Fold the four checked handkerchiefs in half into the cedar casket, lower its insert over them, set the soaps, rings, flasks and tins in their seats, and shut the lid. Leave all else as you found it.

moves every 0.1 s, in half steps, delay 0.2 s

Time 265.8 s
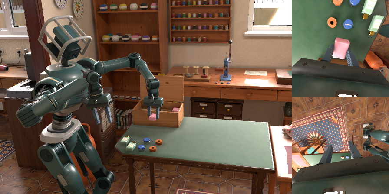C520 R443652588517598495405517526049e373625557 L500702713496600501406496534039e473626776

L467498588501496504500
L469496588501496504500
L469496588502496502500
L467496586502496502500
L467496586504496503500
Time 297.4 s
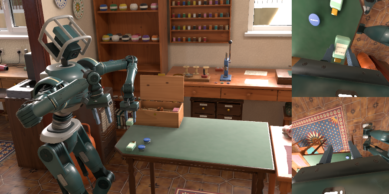C520 R443652588517599495405517526049e373625557 L466709719501600501404500527040e465633791

L543484572
L544492576e448496542
L544496576e451496536
L544496576
L544496576
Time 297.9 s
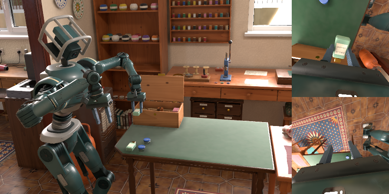C520 R443652589517598495405517526049e373625557 L476702738500600501404500528040e450630806

L544494574
L544494576
L544496576
L540506578
L532520576
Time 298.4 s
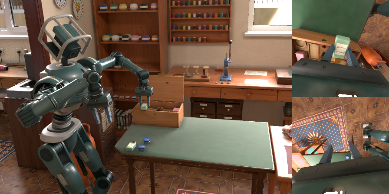C520 R443652589517598495405517526049e373624557 L488701758500600501404500528040e439631813

L524532565
L518542550
L510550528
L504554511
L501546504
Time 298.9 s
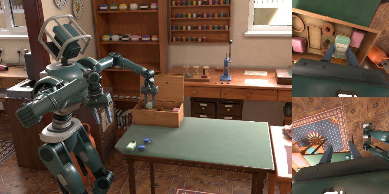C520 R443652589517598495405517526049e373624557 L496707776500600501404500528040e435632815

L500530500
L500514500
hold
hold
hold
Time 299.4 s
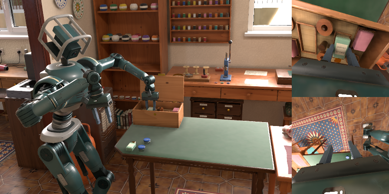C520 R443652589517598495405517526049e373624557 L496717778500600501404500528040e437634814

L500506500
L500512500
L500512500
L500510498
L500508500
L500508500
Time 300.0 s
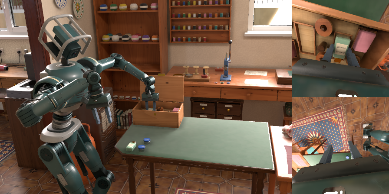C520 R443652589517598495405517526049e373624557 L496719778500600501404500528040e438634814

hold
hold
hold
L500502500500500500510
L500502500500500500507
hold
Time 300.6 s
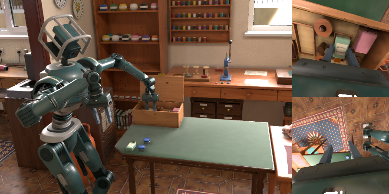C520 R443652589517598495405517526049e373624557 L496720778500600501404500528040e438634813

hold
hold
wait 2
L500484500
L500466500
L499444496
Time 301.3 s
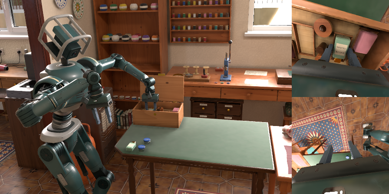C520 R443652589517598495405517526049e373624557 L496720778500600501404500528047e438634813

L496430489500502500503
L492430472
L487444457
Re500500502 L478464436e517488493
L475480421500500500505
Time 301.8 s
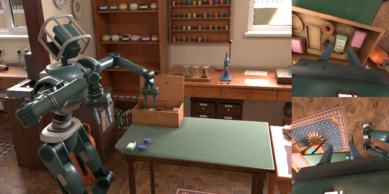C520 R443652589517598495405517526049e373624557 L496706775501600501404501528050e435632815

L472488412
L470492412
L472498414500502502500
L472506414
L472514414
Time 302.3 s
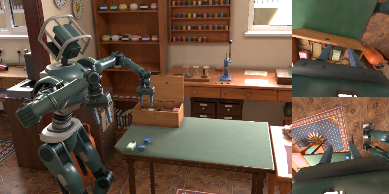C520 R443652589517598495405517526049e373624557 L489700755501600501404501528055e442630811

L474518414498502500500
L472522412498504500500e560498445
L472520414
L472520414500502500500
L472520414500502500500
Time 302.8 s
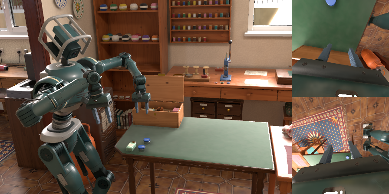C520 R443652589517598495405517526049e373624557 L482704732501600501405501530055e457630800

L472520414498504500500
L473520416
L474522414500502500500e544510416
L473526416500502500500
L475534421
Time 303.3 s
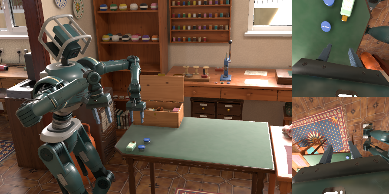C520 R443652589517598495405517526049e373624557 L474709709501600500406501533055e471633781

L476542423
L478546425
L479548430
L486550453
L492548476
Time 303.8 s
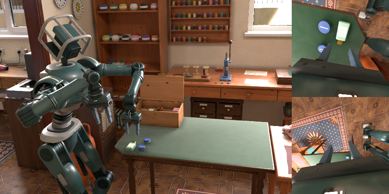C520 R443652589517598495405517526049e373624557 L468719688501600501406501534055e478640758

L499530494
L500510498
hold
hold
L500514502500500502500
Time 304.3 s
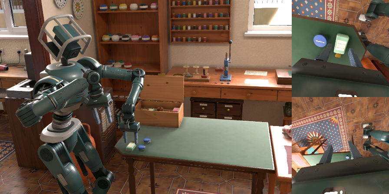C520 R443652589517598495405517526049e373624557 L466728681501600501406501534055e478646750

L500526502
L500532502
L502528500
L500518500
hold
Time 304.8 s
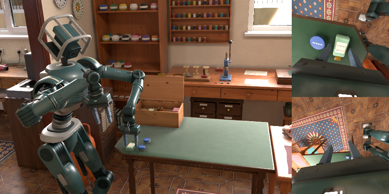C520 R443652589517598495405517526049e373624557 L466733682500600500406500534055e478649750

hold
hold
L500500500500498500494
hold
L500500500500500500494
hold
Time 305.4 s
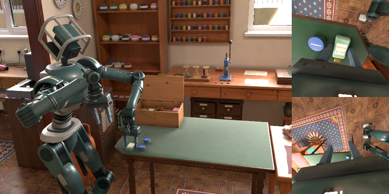C520 R443652589517598495405517526049e373624557 L466735682500600500406500533048e477650749

L502500500500500500494
hold
L500500500500500500494
hold
hold
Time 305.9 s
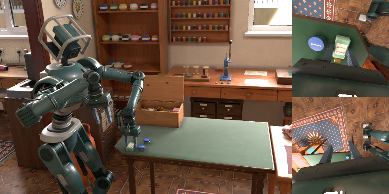C520 R443652589517598495405517526049e373624557 L466735682500600500406500533040e477650749

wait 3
L502476502
L505452507e506466511
L508430512
L511424518
L528436539
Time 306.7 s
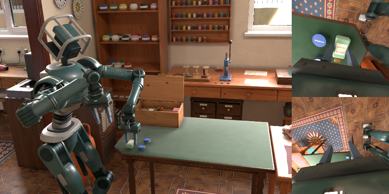C520 R443652589517598495405517526049e373624557 L466728683501600500406500533040e478647751

L543456560500498500500
L549468571500496500500
L549468573502496500500
L549468571502496500500
L549468571
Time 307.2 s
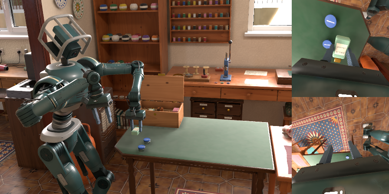C520 R443652589517598495405517526049e373624557 L476714696500600500405500531040e477637765

L551468571500498500500
L551468571500496500500e472478556
L549470571e469476552
L549472573502498500500
L550480575
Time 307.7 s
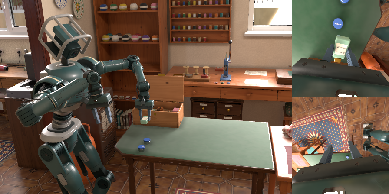C520 R443652589517598495405517526049e373624557 L489706715500600500404500529040e470631783

L550490577
L550496579
L550496579
L550494579
L550496579
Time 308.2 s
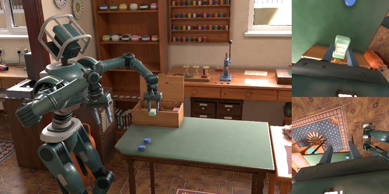C520 R443652589517598495405517526049e373624557 L502702735500600501404499528040e462629794

L550496579
L548496577
L546504577
L542514576e493502507
L535528569e497506504
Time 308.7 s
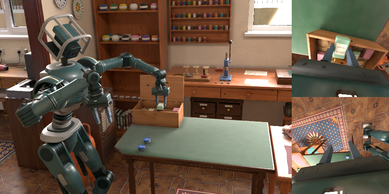C520 R443652589517598495405517526049e373624557 L515701756499600501404499528040e457630800

L527540557e502510498
L515552533e507514493
L506556513
L502548502
L500534502
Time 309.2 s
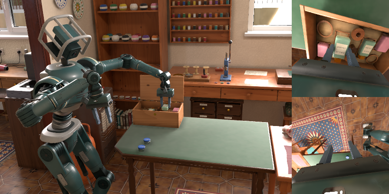C520 R443652589517598495405517526049e373624557 L522711770499600501404499528040e457633800

L500516500
hold
hold
hold
L500506500
L500510500
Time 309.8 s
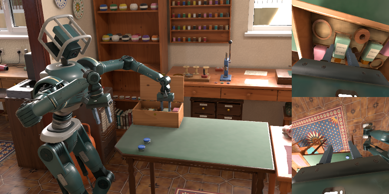C520 R443652589517598495405517526049e373624557 L522717771500600501404499528040e458635798

L500512500
L500508500
L500506500
L500506500
hold
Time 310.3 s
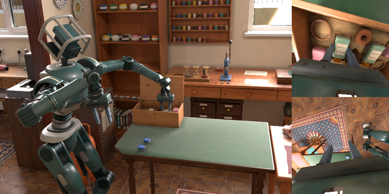C520 R443652589517598495405517526049e373624557 L522720771499600501404499528040e459636798

hold
L500502500500498500510
L500500500500498500507
hold
hold
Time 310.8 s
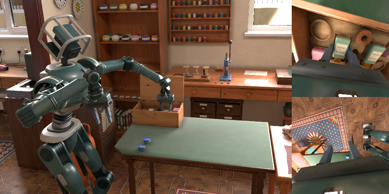C520 R443652589517598495405517526049e373624557 L522720771500600501404499527049e459636798

hold
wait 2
L500486500
L500468500
L499442496
L494428489500500500503
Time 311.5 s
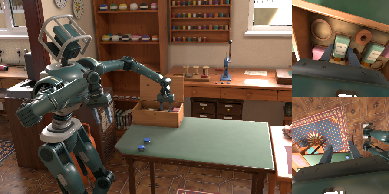C520 R443652589517598495405517526049e373624557 L522718771500600501404500527047e458636798

L488428474502494498500
L483444457504488499505
L476462435508480499500
L468478422510474500504
L465486417510472500500e522484475
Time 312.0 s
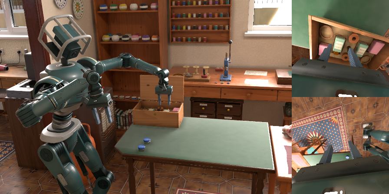C520 R443652589517598495405517526049e373624557 L519702764501600503402500521052e456631801

L465490419508472499500e530484466
L463500419510472500500
L461512418512472502500
L463522421510472502500
L463526421510472502503
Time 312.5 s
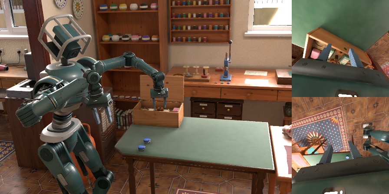C520 R443652589517598495405517526049e373624557 L510700742500599513400500496056e463628793

L461526420512472504500
L461526418512472504500
L461526418510472502500
L462528423510472502500e529512422
L466534425510472504500
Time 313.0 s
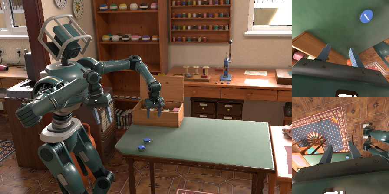C520 R443652588517598495405517526049e373624557 L500706721493597522404500471059e473630776

L467544428509474506500
L469552430509474506500
L472556437508476503500
L483556457504484503500
L490550476502492502500
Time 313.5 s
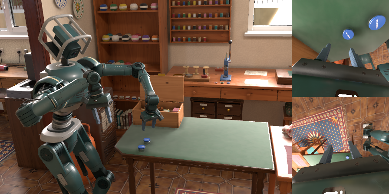C520 R443652589517598495405517526049e373624557 L491717701484594528414501448059e479637755

L497530491
L500510498
hold
hold
L497516504500500498497
L497530506500500498495
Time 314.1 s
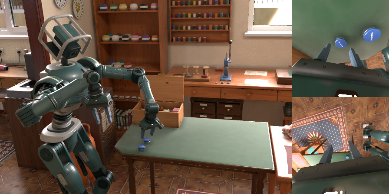C520 R443652589517598495405517526049e373624557 L489726697481594529417501444059e479644746

L495538505
L500534502
L500522502
hold
L500500500
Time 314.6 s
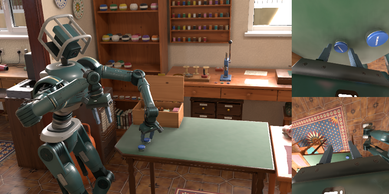C520 R443652589517598495405517526049e373624557 L488733698482594529417501444054e478648746

hold
L500500500500500500495
L500500500
L500500500500500500495
L500500500500500500495
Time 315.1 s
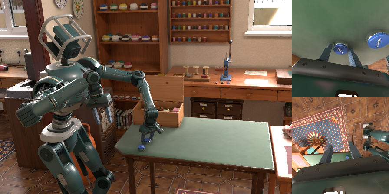C520 R443652588517598495405517526049e373624557 L488734698482594529417501444049e478648746

L500500500500500500495
L500500500500500500495
L500500500500500500495
hold
L500500500500500500495
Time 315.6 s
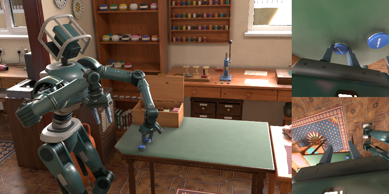C520 R443652589517598495405517526049e373624557 L488734698482594529417501444041e478648746

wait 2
L499476504
L499452508
L500430514
L498424524
L498430546
L499444569
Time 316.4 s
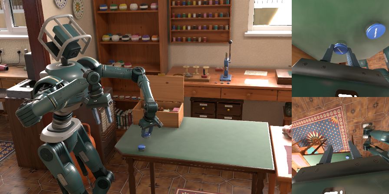C520 R443652589517598495405517526049e373624557 L488723700482594529417502444041e479643749

L501452581
L501452581
L499452581502502500500e478466573
L499456579e472466568
L498464583
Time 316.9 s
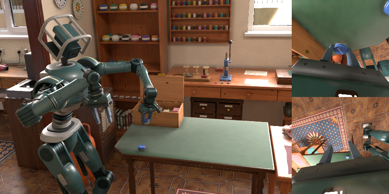C520 R443652589517598495405517526049e373624557 L488708719482594529417501444041e476633768

L496476586
L495484588
L495492590
L494494594
L494496594
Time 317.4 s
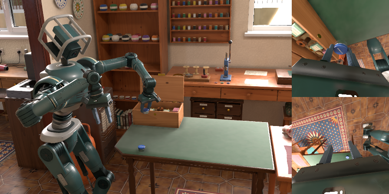C520 R443652589517598495405517526049e373624557 L487701741482594529417501444041e467628788

L495496592
L495496590
L497498593
L497502593
L501510591
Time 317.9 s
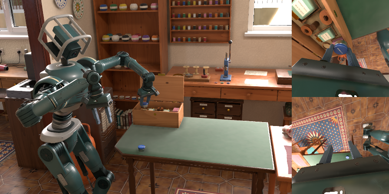C520 R443652589517598495405517526049e373624557 L486700766482594529417501444041e451629805

L502520587
L501530577
L499536567
L499538544
L498536522
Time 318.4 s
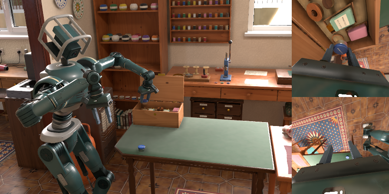C520 R443652589517598495405517526049e373624557 L486705789481594529417501444041e438632814

L499522508
hold
hold
hold
L497510504
L495522505
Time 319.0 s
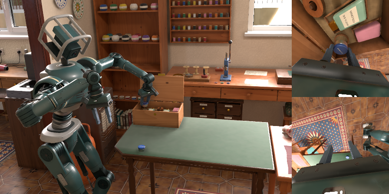C520 R443652589517598495405517526049e373624557 L485711793482594530417501444041e436633815

L495530505
L498528502
hold
L500504500
hold
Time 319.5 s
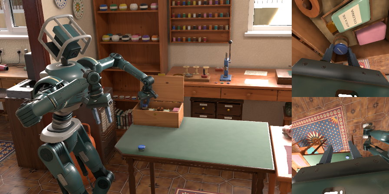C520 R443652589517598495405517526049e373624557 L484716794482594530417501444041e436633814

hold
L500502500
L500504500
L500506500
hold
L500504500
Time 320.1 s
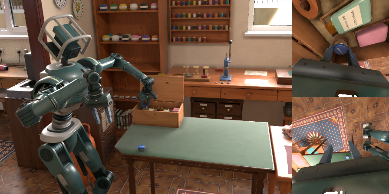C520 R443652589517598495405517526049e373624557 L484717794482594530417501444041e437634814

L500506500e504496501
L500506500e506494499
L502504500
hold
hold
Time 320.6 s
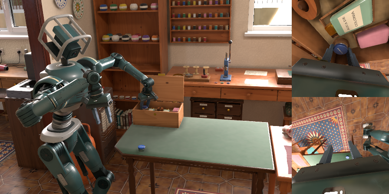C520 R443652589517598495405517526049e373624557 L484719794482594530417501444041e438633814

hold
L498500500500500500510
L498502500500500500506
hold
hold
hold
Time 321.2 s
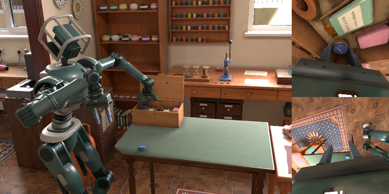C520 R443652589517598495405517526049e373624557 L484719794482594530417501444047e438633814

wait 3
L502486498
L503468494
L507444483
L511430471
L511430457498500500500
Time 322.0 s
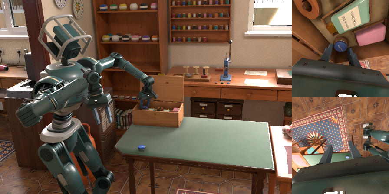C520 R443652589517598495405517526049e373624557 L485715793482594530417501444047e437633814

L507446444496500497503
L500466425494498497500
L496484412493498495500
L495492406491498494500
L494494404489498494504e539488474
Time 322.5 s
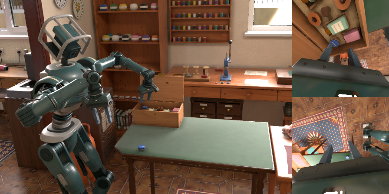C520 R443652589517598495405517526049e373624557 L486700778484595526417502444050e440631813

L496492404489498494500e541484470
L495494406491498494500
L495504406491498494500
L495514406489500494500
L495518406487500494500
